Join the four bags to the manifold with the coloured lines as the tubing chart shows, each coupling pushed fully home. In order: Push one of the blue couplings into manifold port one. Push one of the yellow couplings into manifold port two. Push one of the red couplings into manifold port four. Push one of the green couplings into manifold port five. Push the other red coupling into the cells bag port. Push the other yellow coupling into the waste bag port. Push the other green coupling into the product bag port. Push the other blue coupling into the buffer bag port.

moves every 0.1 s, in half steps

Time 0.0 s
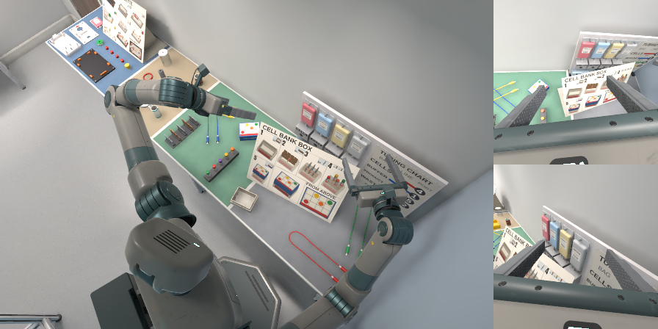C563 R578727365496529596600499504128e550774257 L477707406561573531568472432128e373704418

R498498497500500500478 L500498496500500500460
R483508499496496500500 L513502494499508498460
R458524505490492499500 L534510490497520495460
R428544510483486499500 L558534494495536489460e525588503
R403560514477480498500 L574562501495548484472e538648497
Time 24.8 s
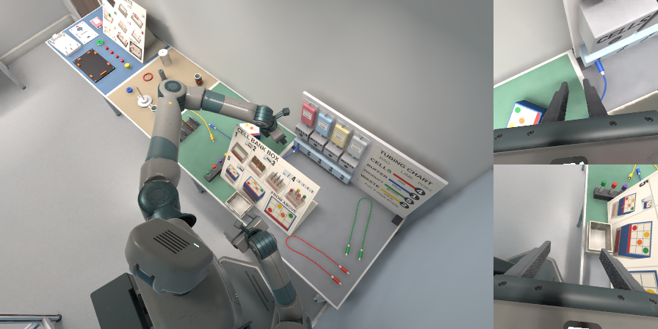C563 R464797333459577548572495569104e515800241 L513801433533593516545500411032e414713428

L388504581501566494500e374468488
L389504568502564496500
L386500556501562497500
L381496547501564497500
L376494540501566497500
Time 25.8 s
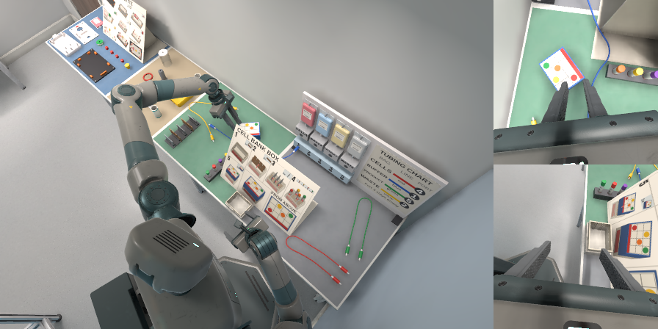C563 R464797333459577548572495569104e516801241 L461802453534592481451500413032e376706419

L366500509502578503500
L368498505503578505500
L376500503505574504500
L387508498505568504500
L408520497505556504500
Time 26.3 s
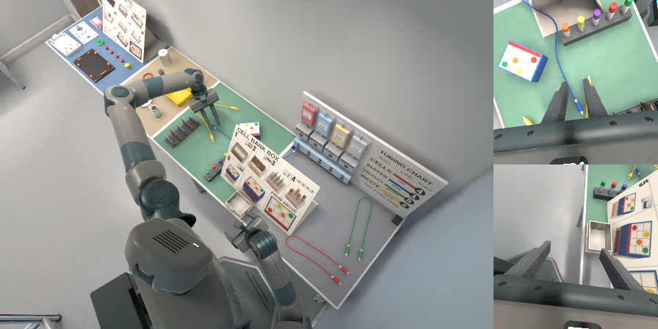C563 R464797333459577548572495569104e516801241 L435803454519593469413501450032e371705417

L436532493503540505500
L463536490502524503500
L483526492501512502500
hold
hold
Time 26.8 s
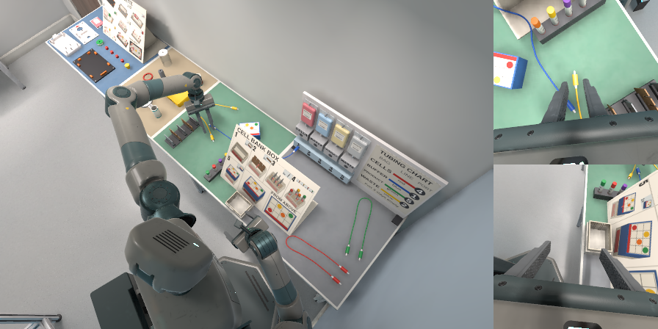C563 R464797334459577548572495569104e516801241 L428809453513594468407500463032e371706417

hold
L503520493500502500500
L507542489500506500500
L509558485
L509558485503504501500
L505548485
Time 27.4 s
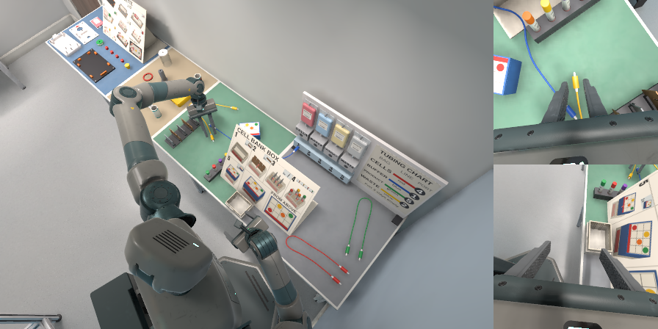C563 R464797334459577548572495569104e516801241 L430817451511594467406500466032e375708419

L501534487
L502518492
L501508494
hold
L501500497500500500469
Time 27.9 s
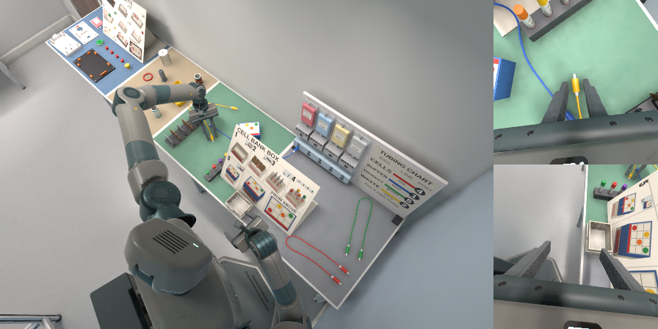C563 R464797333459577548572495569104e516801241 L430822450511594468406500466031e376709419

hold
hold
L498500497
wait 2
L497472502499498498500
L495440508497496499500
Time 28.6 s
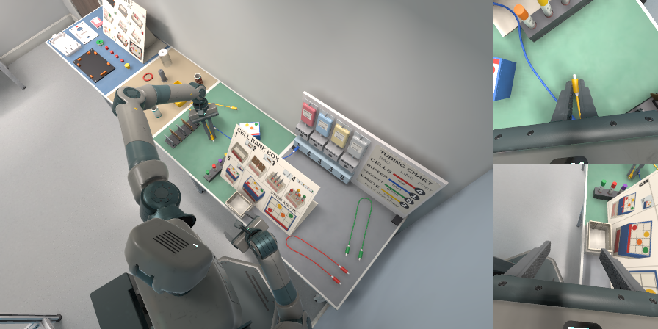C563 R464797333459577548572495569104e516801241 L430822450511594468406500466013e376709419

L493396523496486498500
L493368533495478496500
L491348549495468496500
L489342561492462495500
L489340569492456495500
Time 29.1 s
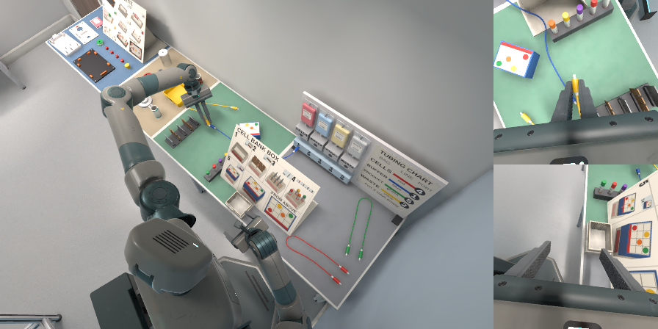C563 R464797333459577548572495569104e516801241 L429796459519593468413501451013e369704415

L488340574491454494500
L488340571493452493500
L491336567495450492500
L494332554495450492500
L499328539496448490500
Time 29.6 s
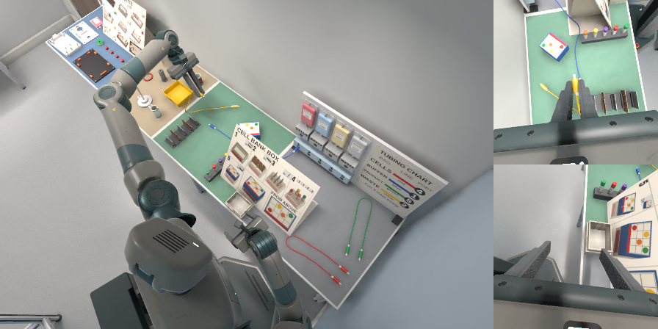C563 R464797334459577548572495569104e516801241 L427763474534590473435502424013e367701415

L505326516496448490500
Re499498503 L512326493496448490500e474494486
L520332464496452490500
L527336438497454492500
L535344414499456491500
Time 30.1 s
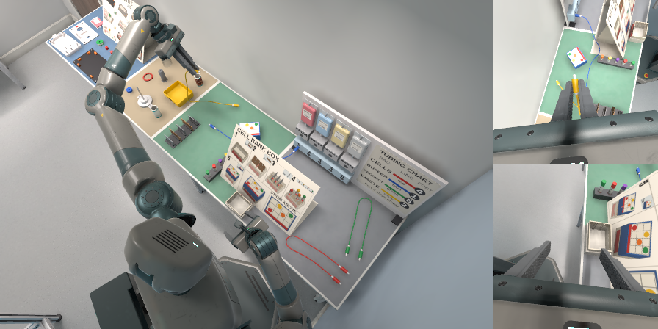C563 R464797334459577548572495569104e516801241 L429728472547587486466503406013e361699411

L542364398498460494500
L560384389498460494500e477504486
L579406389499458498500e497504499
L608454408498454504500
L628502433497454507500
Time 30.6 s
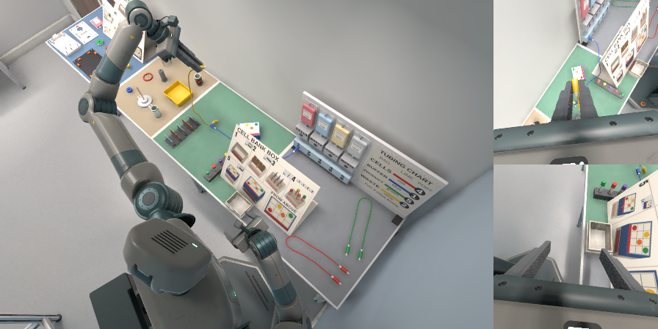C563 R464797333459577548572495569104e516800241 L442705452551586503498505400013e357699408

L637554465495460510500
L634588491495466510500
L625610503493470511500
L618620503495472510500
L614626494495474510500
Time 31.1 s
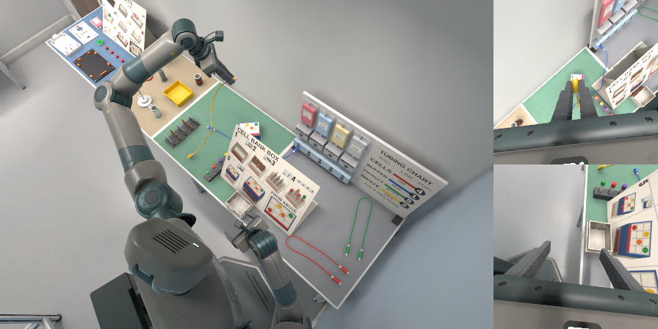C563 R464797334459577548572495569104e516800241 L470722449541591511523501403013e370698416

L614628482496476509500
L611628470497476507500
L608628458499476506500
L603626446498476504500e590524530
L601624439498476504500e598526528
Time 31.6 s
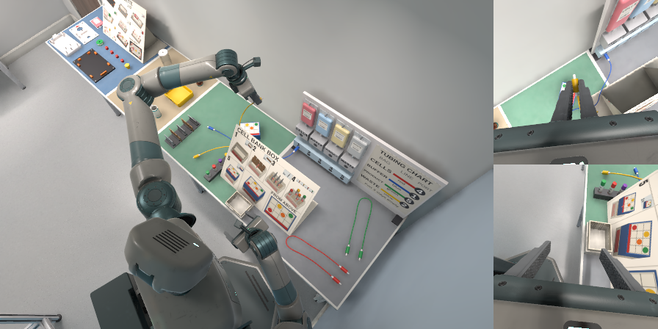C563 R464797333459578548572495569104e516800241 L493749443533593515541500409013e388701424

L598622431499476503500
L596620423498476501500
L593620415500476500500
L590618414500476500500
L589616413500478500500
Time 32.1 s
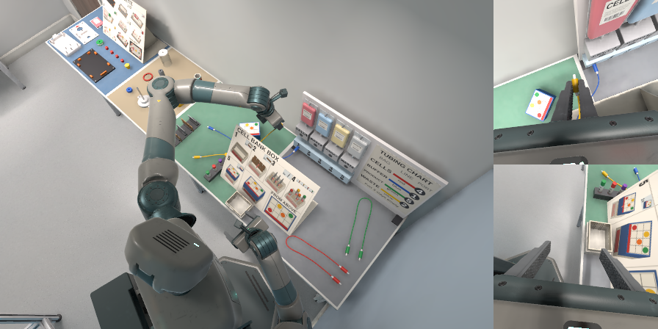C563 R464797333459577548572495569104e516800241 L513775428529594520556500417013e410710428

L590616414500478500500e624562495
L588614418500478500500e626564486
L585612425500480500500e621568478
L575600436500482500500e606566473
L565586449501486497500e586558471
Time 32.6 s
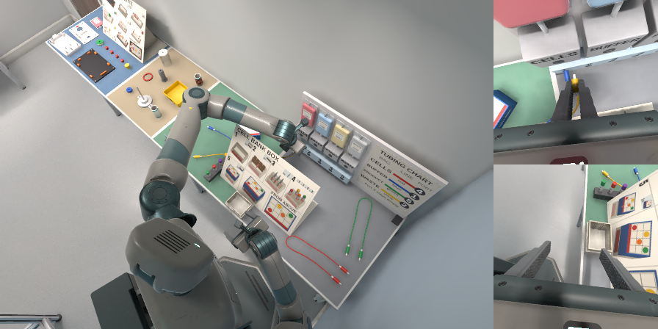C563 R465797333459577548572495569104e516800241 L532799413524594523568500427013e436723425

L551566468501490497500
L536550482502494499500
L521530492
L510514496500498500500
hold
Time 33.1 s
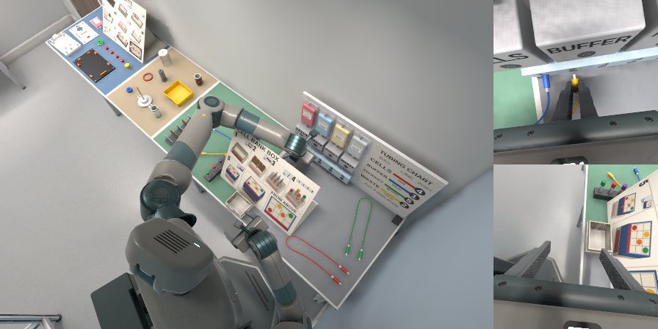C563 R464797333459577548572495569104e515800241 L539810409524594525572500430013e446730421

hold
hold
L500496500
L502496503
L506496506
L508496509
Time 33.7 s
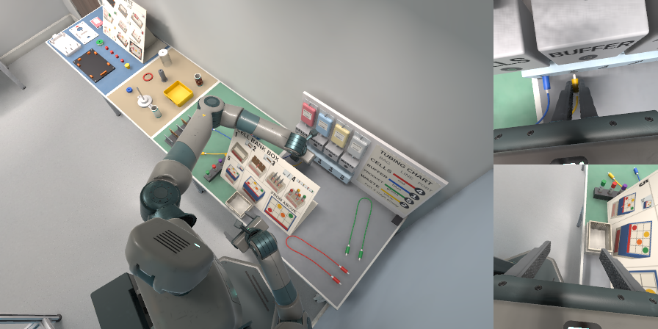C563 R464797333459577548572495569104e515800241 L540810410524594524572500431013e446730421

L511498510
L510498508
L509496506
hold
hold
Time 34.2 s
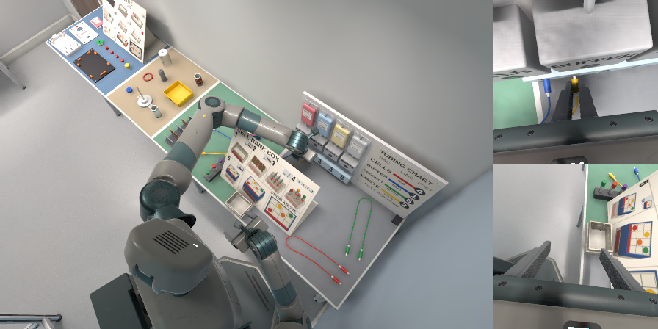C563 R464797333459577548572495569104e515800241 L541810411523594524572500431013e447730421

hold
hold
L509496506
L512496511
L516496514
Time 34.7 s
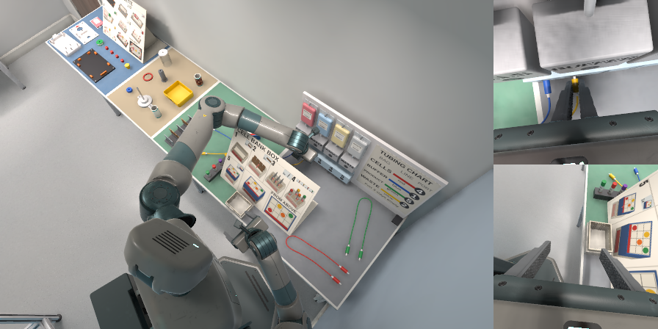C563 R464797333459577548572495569104e515800241 L541810411523595524572500431013e447730421

L517496515
L517496515504500495500
L516496514
hold
L511496510
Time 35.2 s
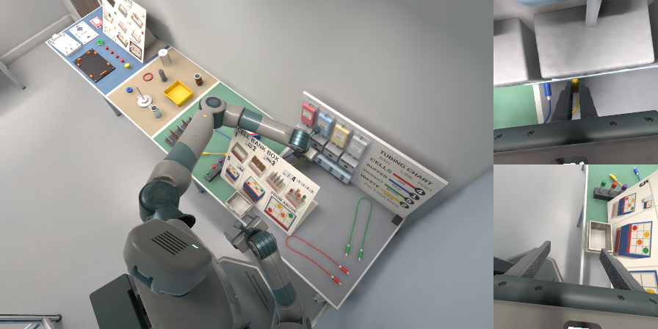C563 R464797333459577548572495569104e516800241 L542810412522595523572500431013e448730420

L504496502
L497496495
L496496493
hold
hold
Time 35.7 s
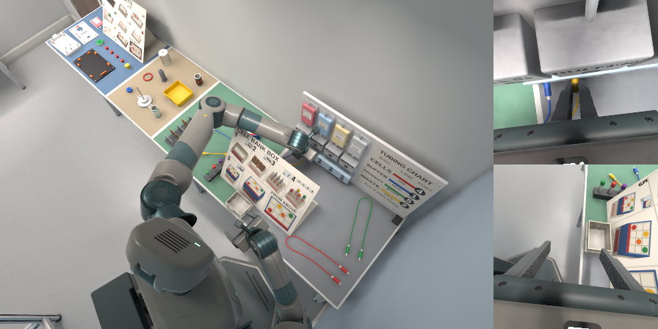C563 R465798334459577548572495569104e516800241 L542810412524594525572500431013e447730421

hold
L497496495500500500519
hold
L497496495
hold
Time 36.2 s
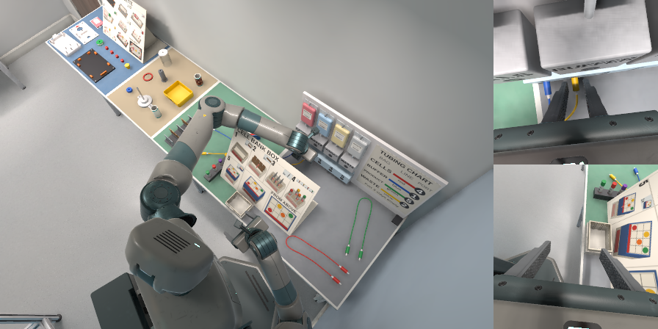C563 R464797333459577548572495569104e515800241 L542810411524594525572500431032e447730421

L502484492
L503460479500502500500
L520438454500506500500
L546434423503510501500e562478486
L578448396503514501500e599484470
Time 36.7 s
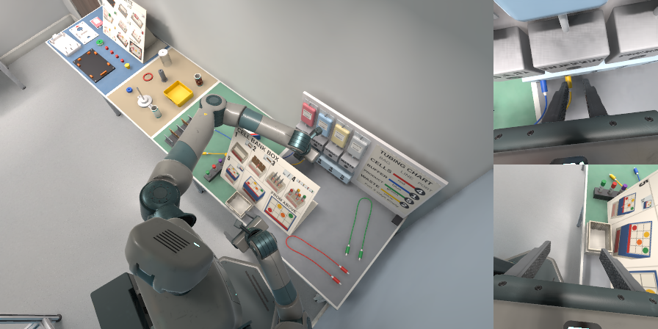C563 R464797334459577548572495569104e515800241 L545802406525594524570500429032e450728421

L601468379503518501500
L611484373504522500500
L613492369506526498500
L611490366510530496500
L608484360512538490500e613498424
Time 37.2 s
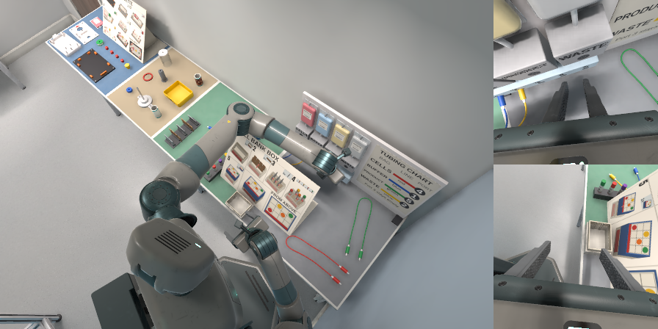C563 R465797334459577548572495569104e515800241 L567798380529593523558503418032e476728408

L595478355515546486500e592494432
L573476350514558481500
L541478348512566481500
L508482353507570481500
L480488356502572485500
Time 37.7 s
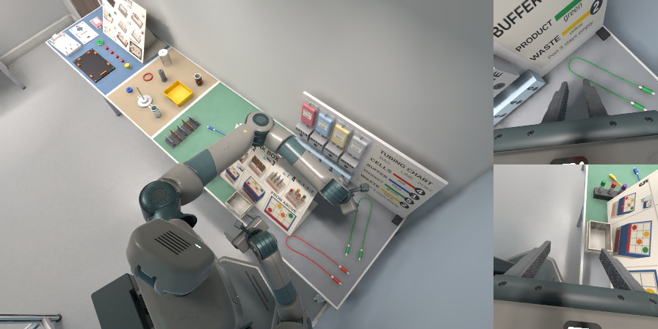C563 R465797333459577548572495569104e515800241 L582794349547587516521507402032e490728398

L459496358498574489500
L450506357496574498500e500500500
L447512353495574508500e518490487
L448520351498574515500e539482468
L451528349501572523500
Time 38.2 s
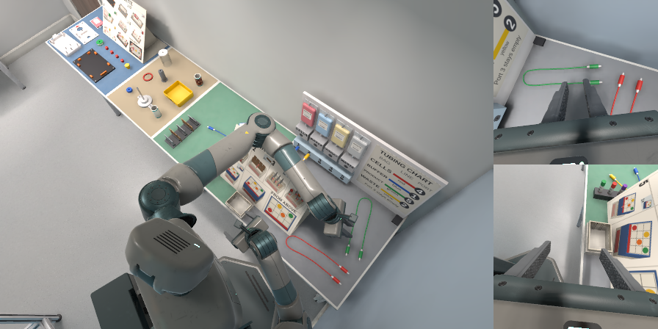C563 R464797333459577548572495569104e515800241 L573796319549586488468505405032e492727396

L457538357505566527500
L465546373507556526500
L475552400507544522500
L485552431504528514500
L493542462503516508500
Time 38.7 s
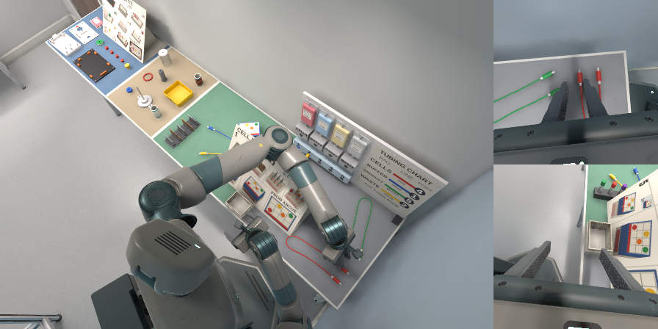C563 R465797333459577548572495569104e515800241 L566806295527594477434500425032e505727381

hold
hold
hold
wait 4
L497500499
hold
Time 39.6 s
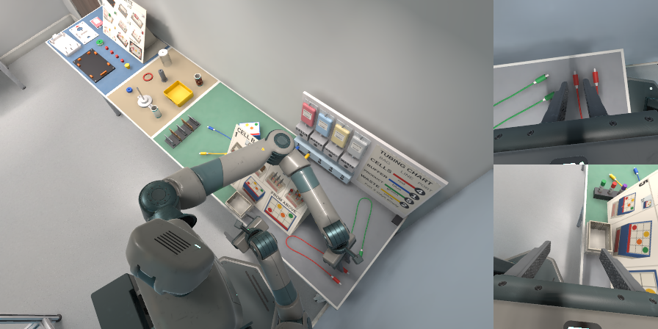C563 R465797333459577548572495569104e515800241 L566809293525594477432500427032e506729379

hold
L502520496
L506544494
L509560492e504534476
L511562491
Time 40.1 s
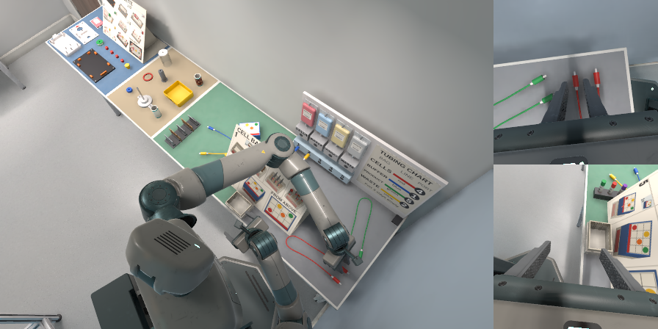C563 R465797333459577548572495569104e515800241 L567815292525594477432500427032e506733377

L509550492
L506538494
L501522494
hold
hold
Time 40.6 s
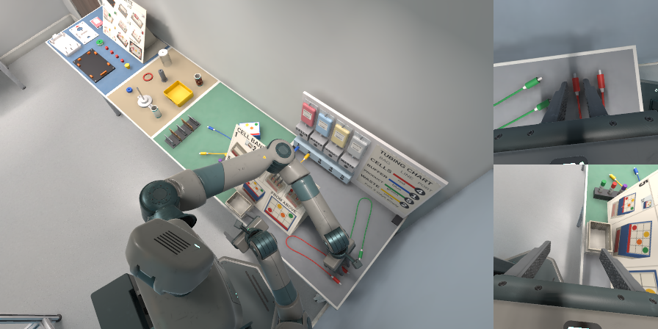C563 R464797333459577548572495569104e515800241 L568822291525594477432500426032e506737374

L499502498500500500468
hold
hold
hold
hold
hold
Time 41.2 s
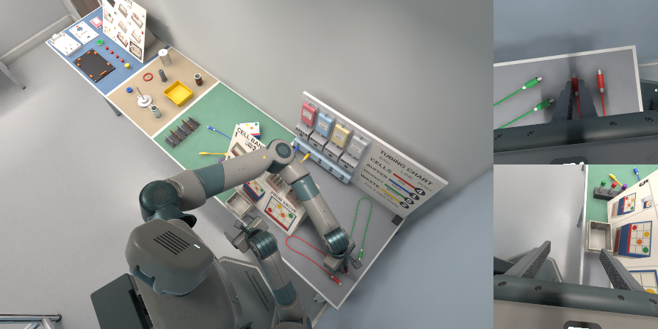C563 R464797333459577548572495569104e515800241 L568822291525594477432500427012e506737374

L502474503500496500500
L506444513499492498500
L510406541499482498500
L511388573500472500500
L515384609501460502500e474424571
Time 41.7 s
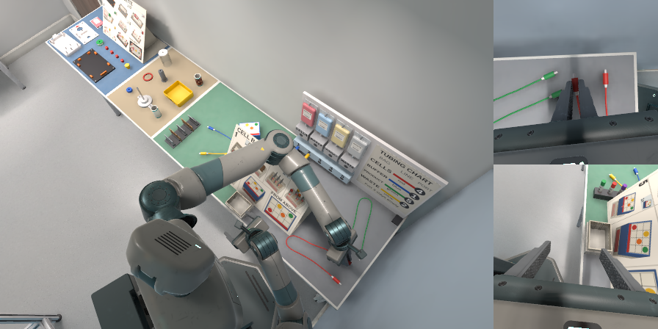C563 R465797333459577548572495569104e515800241 L570808299528594479441500419012e505730380

L515394632501452502500e462424578
L514406650501444502500
L512416658501438502500
L508424663500432504500
L503430666500430504500
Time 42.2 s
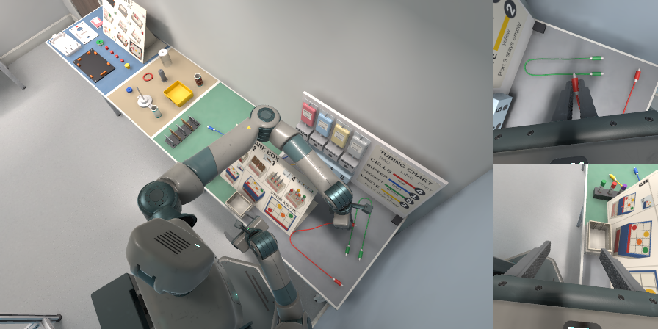C563 R465797333459577548572495569104e515800241 L573789331532594493480499402012e495717396

L497432668503428508500
L494432667503430508500e453448549
Re503498501 L489438661500428512500
L483454656499430510500
L467504639502428506500
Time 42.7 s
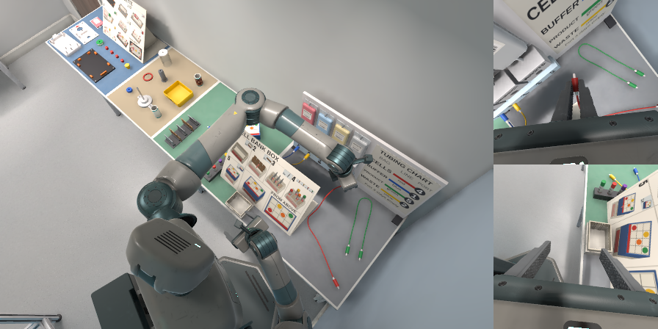C563 R465797333459577548572495569104e515800241 L571777366526596508532499405012e484707407

L455562619504432500500
L446610591506438494500
L448632571508448490500
L458628553508458490500
L472610542507468493500
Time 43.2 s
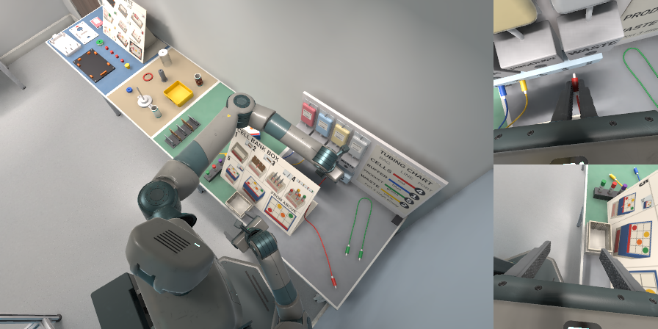C563 R464797334459577548572495569104e515800241 L561800384524595521567500425012e474718412

L487582532504478495500
L496560524503488498500
L501534513
L502516506502498499500
hold
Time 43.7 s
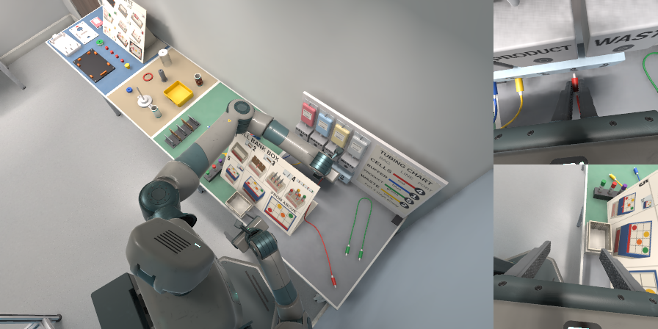C563 R464797333459577548572495569104e515800241 L561810388523594525572500431012e473726411

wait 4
L500496496
hold
hold
L503496498
L504494500
L509494504
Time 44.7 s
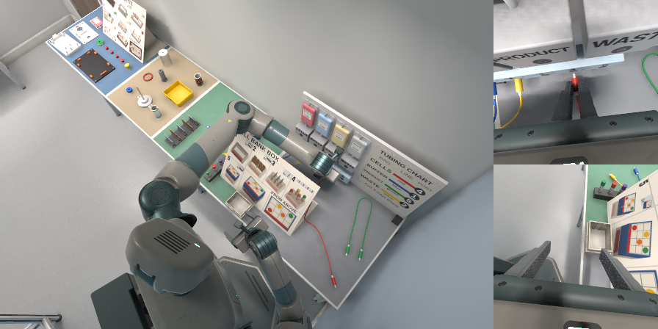C563 R464797333459577548572495569104e515800241 L561810388524594525572500431012e473726411

L510496508
L511498510
L510498508
hold
hold
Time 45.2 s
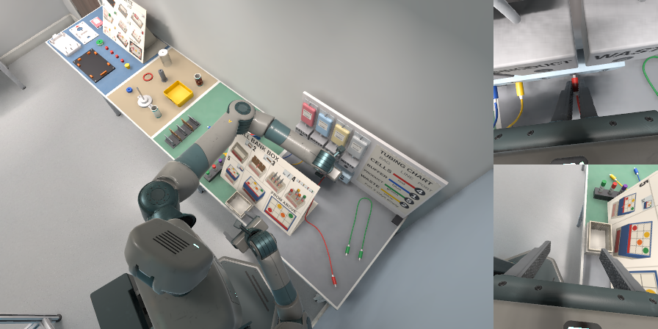C563 R464797333459577548572495569104e515800241 L562810390523594524572501431012e474726410

hold
L510496508
L514496510
L517496515
L517496515
L517496515
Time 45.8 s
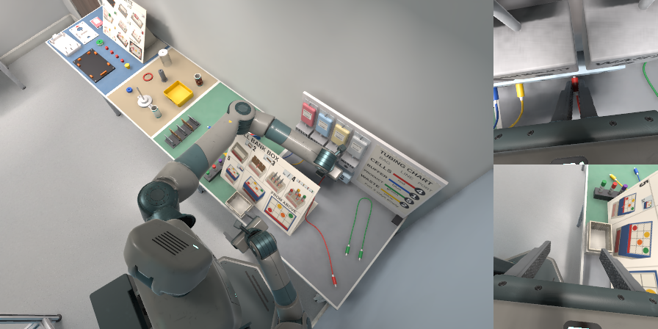C563 R464797333459577548572495569104e516800241 L563810390522595524572501431012e475725410

L517496515
L514496510
L513496509
L506496501
L497496495e499494503
